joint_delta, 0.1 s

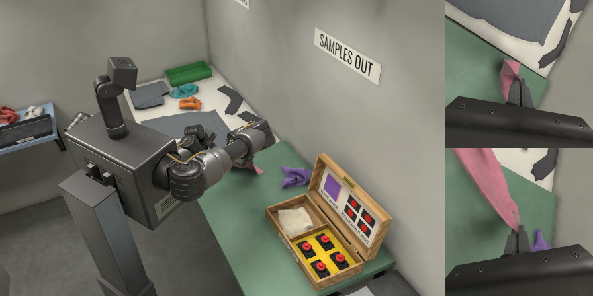R joints 82 5 -123 73 -34 -29 68, 670 -45 130, 58 14 -80, 81 -9 57, 3. L joints 23 -8 -19 87 47 -72 52, 642 150 145, 59 1 -81, 80 -17 58, 2. Torso joints 925. Base. Camera -523 -954 1376, 59 53 -61, 61 -79 -9

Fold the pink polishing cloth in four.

R488504508519471522522498 L481524455520553454495498 B500500500
